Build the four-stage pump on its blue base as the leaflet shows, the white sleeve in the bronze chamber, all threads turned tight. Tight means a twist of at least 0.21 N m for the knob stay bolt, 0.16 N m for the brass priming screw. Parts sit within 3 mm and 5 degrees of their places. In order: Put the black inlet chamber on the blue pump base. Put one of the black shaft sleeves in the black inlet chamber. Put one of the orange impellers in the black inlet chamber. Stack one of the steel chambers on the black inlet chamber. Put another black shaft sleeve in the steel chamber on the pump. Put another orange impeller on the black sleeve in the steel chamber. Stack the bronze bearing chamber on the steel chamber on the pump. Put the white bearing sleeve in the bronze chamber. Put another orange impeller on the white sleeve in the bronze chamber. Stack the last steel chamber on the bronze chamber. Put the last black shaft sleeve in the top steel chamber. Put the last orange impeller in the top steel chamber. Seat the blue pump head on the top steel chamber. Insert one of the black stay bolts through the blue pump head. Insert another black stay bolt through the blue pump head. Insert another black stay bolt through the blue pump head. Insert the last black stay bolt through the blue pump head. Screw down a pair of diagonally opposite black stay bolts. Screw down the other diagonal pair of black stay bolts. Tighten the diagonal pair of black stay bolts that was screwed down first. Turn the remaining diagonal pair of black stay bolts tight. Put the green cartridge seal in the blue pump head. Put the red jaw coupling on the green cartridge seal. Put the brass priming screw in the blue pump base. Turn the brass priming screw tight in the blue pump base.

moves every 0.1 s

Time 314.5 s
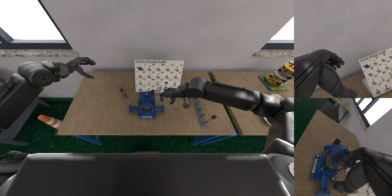C557 R531625327499600501411498545038t513514604i520565605m506565606r492534556l482533550e615568279 L428584349550581530501534406065t512500604i518422605m503422605r489421602l477420590e376574247 E500557

R569512488499513499500
R568512487499514500500
R568511488500514500500
R568511487500514500500
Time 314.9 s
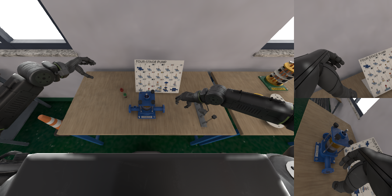C557 R554629324499600501419499559038t513514604i520565605m506565606r492534556l482533550e624561263 L428584349549582530501534406065t512500604i518422605m503422605r489421602l477420590e375574247 E500557

R569511488500514499500
R569511488500514499500
R569511488499514499500
R568511488500513499500
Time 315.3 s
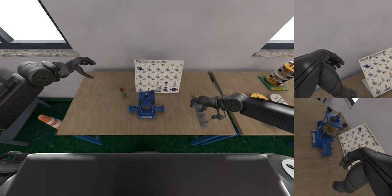C557 R577633320500600501430499571038t513514604i520565605m506565606r492534556l482533550e628553249 L428584349549582530501534406065t512500604i518422605m503422605r489421602l477420590e375574248 E500557

R568511488500513500500
R567511488500513500500
R565511488500513499500
R557509490500512499500
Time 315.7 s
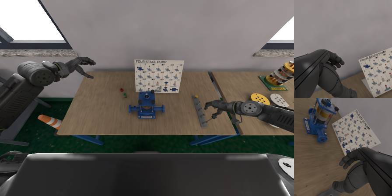C557 R599637317499600501441499581038t513514604i520565605m506565606r492534556l482533550e629548242 L428584349549582530501534406065t512500604i518422605m503422605r489421602l477420590e375574248 E500557

R547508491500510499500
R533505494500507500500
hold
R507500498
